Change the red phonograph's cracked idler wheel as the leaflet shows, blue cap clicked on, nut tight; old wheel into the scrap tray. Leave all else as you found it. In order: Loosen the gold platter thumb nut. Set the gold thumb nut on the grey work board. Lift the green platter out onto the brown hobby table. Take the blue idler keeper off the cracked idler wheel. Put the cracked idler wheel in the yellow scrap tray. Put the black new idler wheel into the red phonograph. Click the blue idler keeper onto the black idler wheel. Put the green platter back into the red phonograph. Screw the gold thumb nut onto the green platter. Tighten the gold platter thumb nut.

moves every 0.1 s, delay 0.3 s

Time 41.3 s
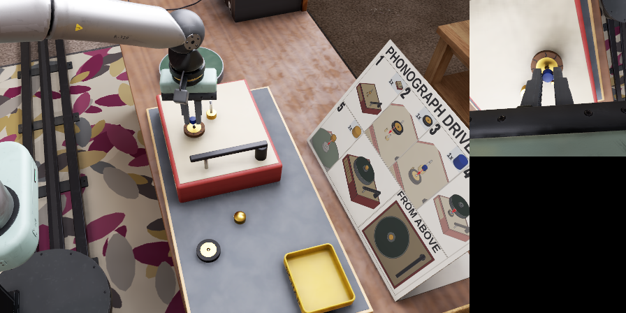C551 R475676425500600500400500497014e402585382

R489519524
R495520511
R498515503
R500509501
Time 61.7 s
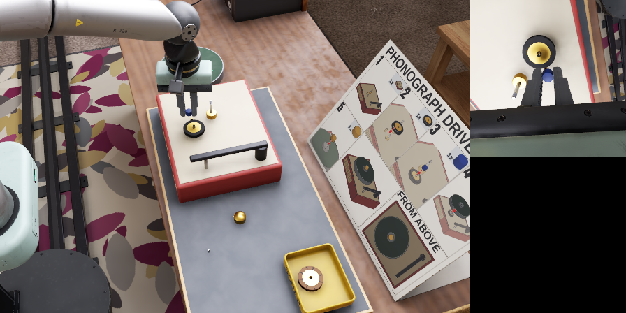C551 R473676428500600500400500497014e402585382

hold
R500504499
R500507499
R501508500
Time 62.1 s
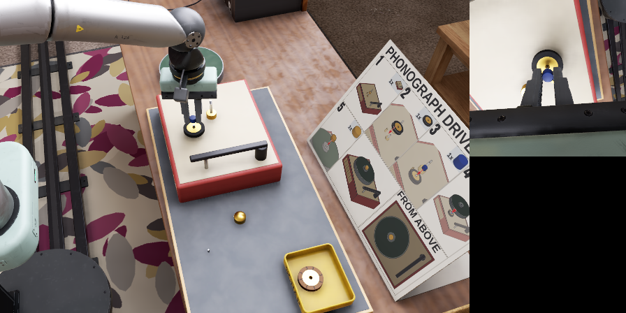C551 R475676424500600500400500497014e402585381

R500508500
R500508500
R500508500
R500508500
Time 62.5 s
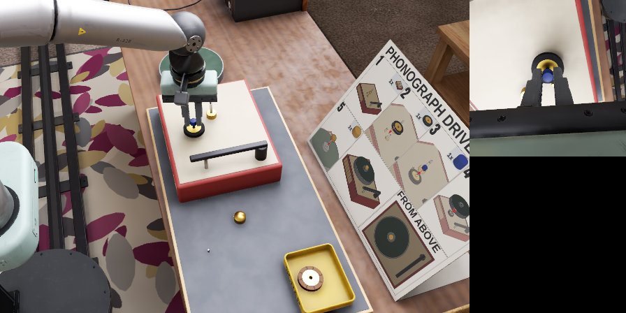C551 R475679424500600500400500497014e403586381

R500507500
R500507499
hold
hold
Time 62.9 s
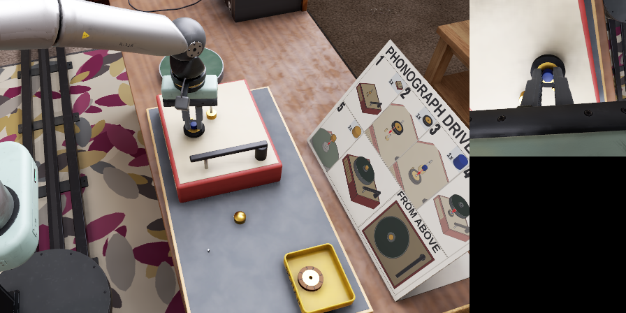C551 R475681424500600500400500497014e404586381

R500503499
R500500499
R500499499
hold
hold
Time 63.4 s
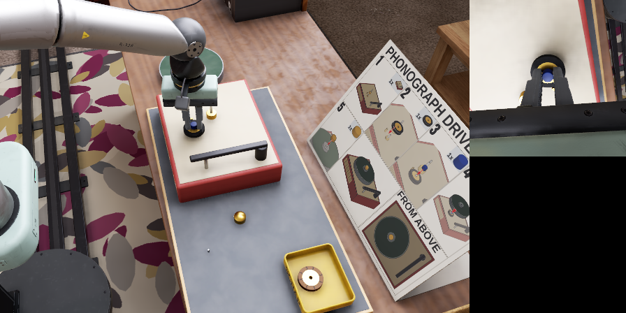C551 R475681424500600500400500497014e404586381

R500499499499500500514
hold
R500499500
hold
R500494501
R500483500
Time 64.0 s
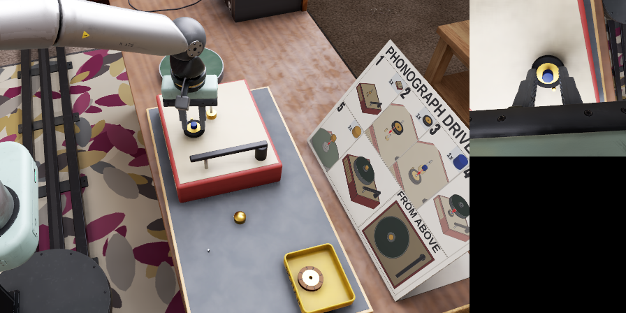C551 R475681424500600500400500497028e404586381

R499473507
R498469520
R497476534500500500528
R496491543
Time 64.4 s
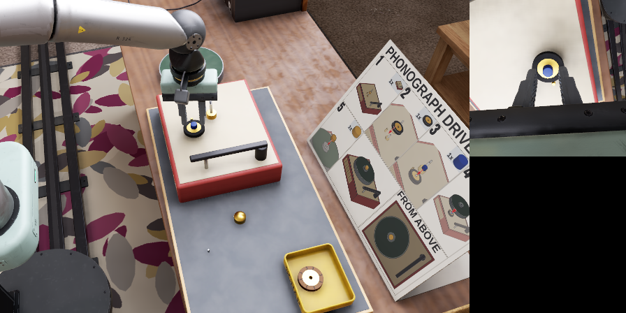C551 R475676424500600500400500498028e403585381

R496504548e518510515
R495510550
R495512549
R495512549
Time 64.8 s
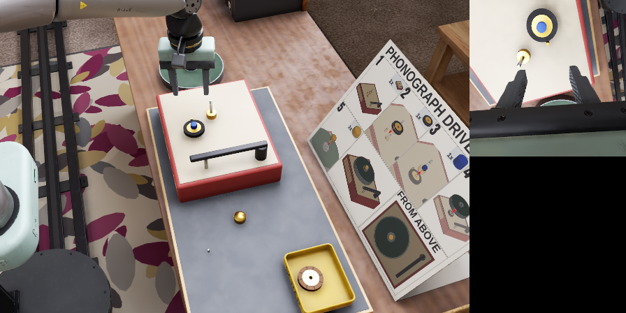C551 R473668440500600499400500497056e403586386

R496512549
R495512549
R495513549
R496513548
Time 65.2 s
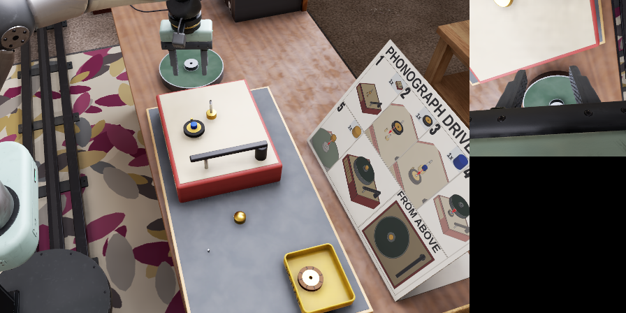C551 R471673462500600499400500498056e412592396

R496514546
R496515541
R497515530
R498514518
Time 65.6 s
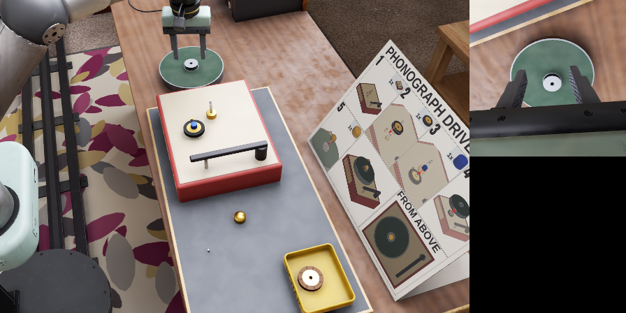C551 R469679484500600499400500498056e418600409

R499509508
R500504503
hold
hold
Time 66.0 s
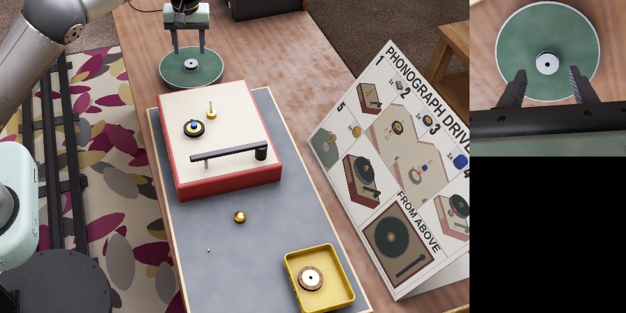C551 R468685495500600499400500498056e421608420

hold
R500509500
R500518500
R500522500
R500520500
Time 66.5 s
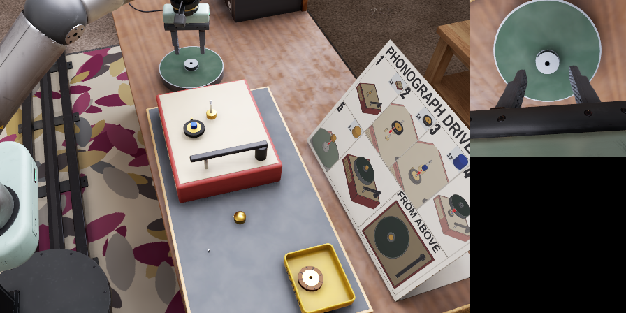C551 R468686496500600500400500497056e421608420

R500515500
R500510500
hold
R500501500
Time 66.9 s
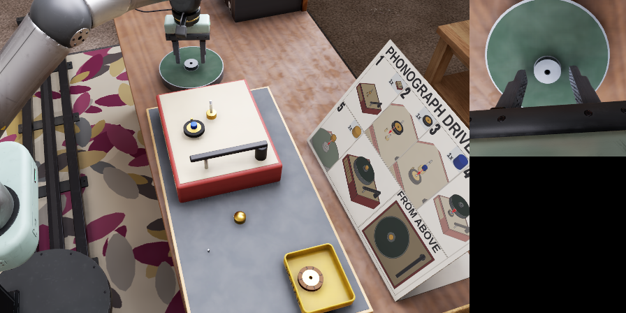C551 R468694496500600500400500497056e423611421

R500500500500500500460
R500500500500500500460
R500500500500500500461
hold
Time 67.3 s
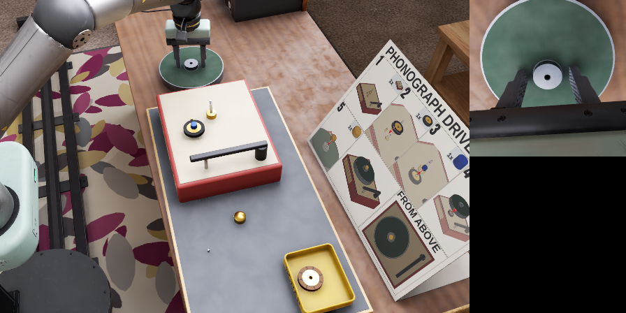C551 R468697496500600500400500497056e424611422

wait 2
R500490500
R500479499
R501466495e496490491
R503458490
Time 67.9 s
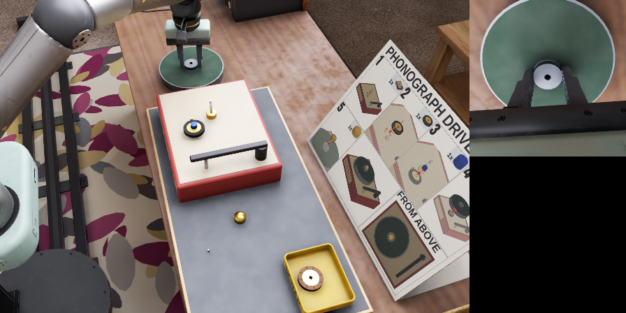C551 R468697496500600500400500497036e424611422

R506457480
R508461470
R510469462
R511475458
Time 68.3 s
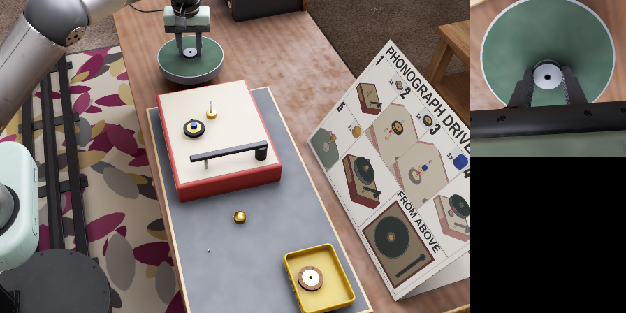C551 R468684493500600500400500497036e422607418

R512479455
R513481454
R513482453500500500500
R512483454
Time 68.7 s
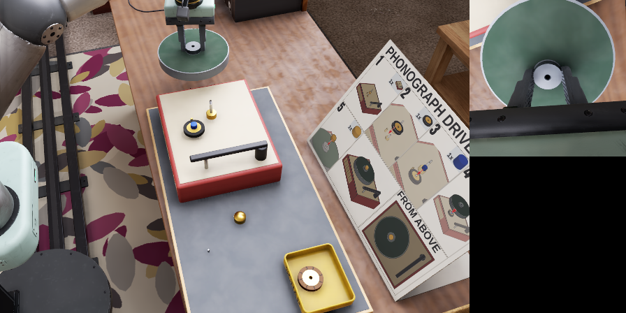C551 R473670478500600500400500497036e418599407

R512483453
R512486454
R511493458
R509502465
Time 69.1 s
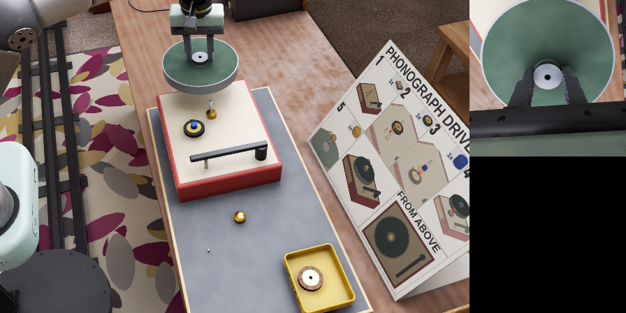C551 R479662457500600500400500497036e413592395

R506509478e501501488
R503511490
R501507497
hold
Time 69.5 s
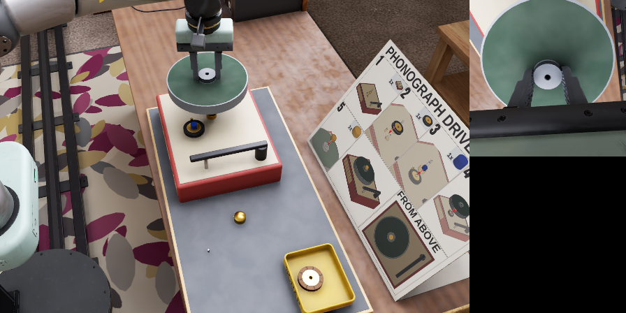C551 R483660439500600500400500497036e410589387

hold
R500503501
R500507500
R500511500
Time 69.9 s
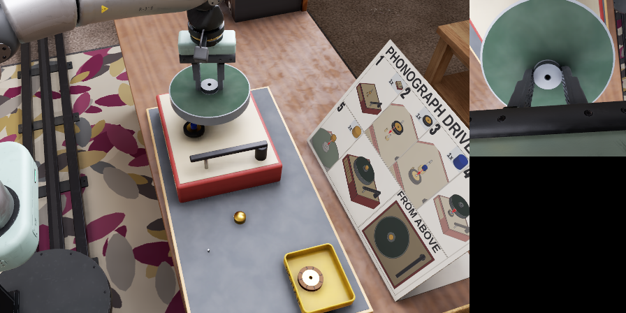C551 R484663436500600500400500497036e411590385

R500512500
R500513500
R500514500
R500516500
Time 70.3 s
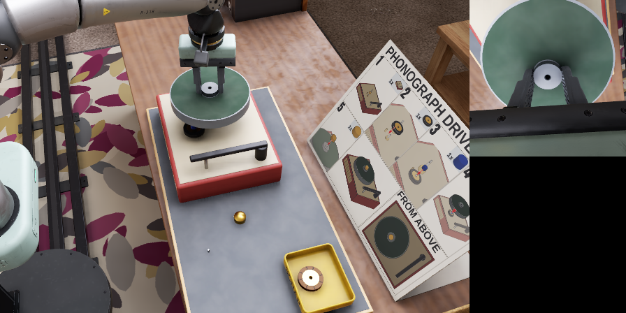C551 R484666436500600500400500497036e411590385

R500516500
R500512500
R500508500
hold
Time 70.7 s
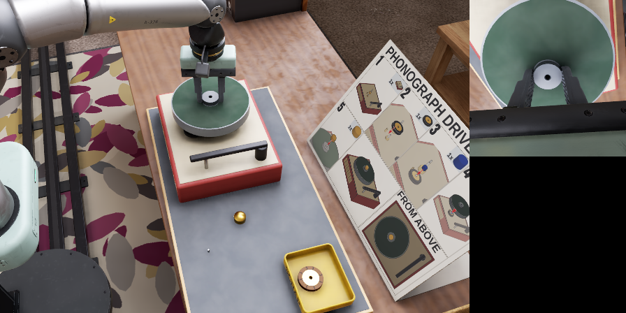C551 R484673436500600500400500497036e413592385

hold
hold
R500501500500500500516
hold
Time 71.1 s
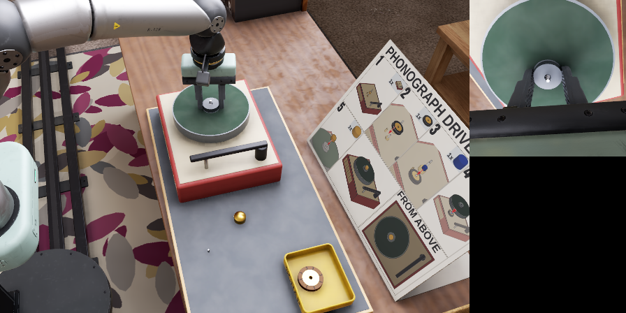C551 R484677436500600500400500497036e414592385

hold
hold
R500494500
R500483500
R501477492500496500500
